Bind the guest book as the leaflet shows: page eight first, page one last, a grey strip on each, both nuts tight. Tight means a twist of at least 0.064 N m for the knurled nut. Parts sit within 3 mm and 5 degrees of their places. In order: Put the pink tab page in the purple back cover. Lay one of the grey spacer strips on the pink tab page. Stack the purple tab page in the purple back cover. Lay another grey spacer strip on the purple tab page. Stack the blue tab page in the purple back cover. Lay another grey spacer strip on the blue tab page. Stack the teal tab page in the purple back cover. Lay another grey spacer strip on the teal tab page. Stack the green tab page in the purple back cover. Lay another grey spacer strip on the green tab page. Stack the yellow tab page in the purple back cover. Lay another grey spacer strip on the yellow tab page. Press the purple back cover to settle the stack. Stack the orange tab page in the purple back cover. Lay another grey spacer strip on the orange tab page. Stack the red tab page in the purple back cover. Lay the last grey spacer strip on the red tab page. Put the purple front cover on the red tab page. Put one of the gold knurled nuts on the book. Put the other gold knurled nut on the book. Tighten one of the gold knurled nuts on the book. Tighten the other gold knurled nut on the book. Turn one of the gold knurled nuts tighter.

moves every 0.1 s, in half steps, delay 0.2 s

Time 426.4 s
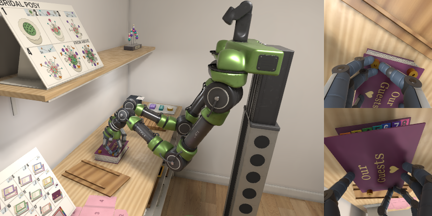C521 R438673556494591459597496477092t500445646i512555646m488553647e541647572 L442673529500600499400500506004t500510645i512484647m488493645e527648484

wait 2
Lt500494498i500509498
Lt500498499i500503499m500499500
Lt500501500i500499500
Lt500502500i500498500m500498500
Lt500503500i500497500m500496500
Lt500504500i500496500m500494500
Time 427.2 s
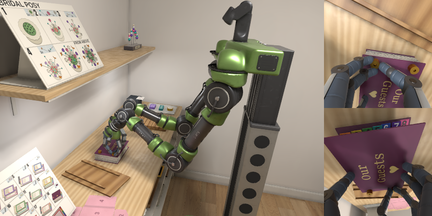C521 R438673556494591459597496477092t500445646i512555646m488553647e541647572 L442673529500600500401500514006t500511645i512482647m488493645e527648483

Lt500507500i500495500m500489501
Li500495500m500487502
Lt500505501m500486503
Li500497500m500492502
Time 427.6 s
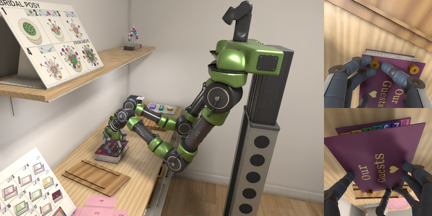C521 R438673556494591459597496477092t500445646i512555646m488553647e541647572 L442673529499600500401499514016t500516645i512479646m488488645e527648483

Lm500499500
Li500502500m500502500
L503500499500496500500t500498500i500502500
L501500498500476500500t500494498i500505499m500504499
L501500498500452500500t500491497i500507498m500507498
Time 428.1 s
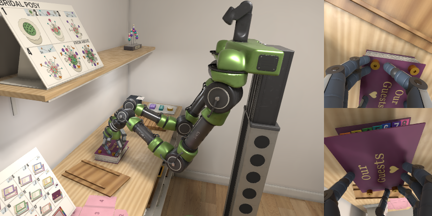C521 R438673556494591459597496477092t500445646i512555646m488553647e541647572 L442673529500600500401500513024t500519645i512476646m488479646e527648483

L501500498500434500500t500503500i500503500m500501500
L501500498500426500500m500498501
L501498498500426500500t500506502
L501500498498426499500
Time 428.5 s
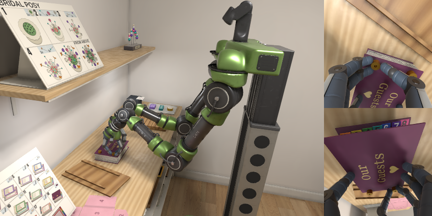C521 R438673556494591459597496477092t500445646i512555646m488553647e541647572 L442673529500600500400500492013t500514644i512482645m488484645e527648485

L502500496498426499500t500501501
L502500496498430499500
L502500496500450500500
Lt500501500
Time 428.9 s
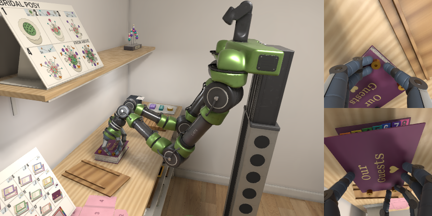C521 R438673556494591459597496477092t500445646i512555646m488553647e541647572 L442673528500600500413500451020t500519645i512481646m488481646e523645489

hold
hold
hold
Lt500495500i500504500m500505500
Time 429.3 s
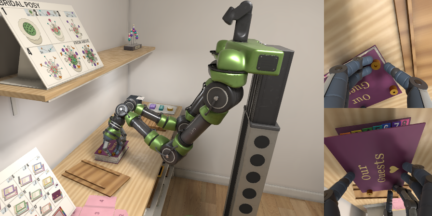C521 R438673556494591459597496477092t500445646i512555646m488553647e541647572 L442673528500600500426500433022t500520646i512481646m488481646e521643491

hold
Lt500495500i500504500m500505500
Lt500495500i500504500m500505500
Lt500497500i500499500m500505500
Lt500500499i500499500m500505500
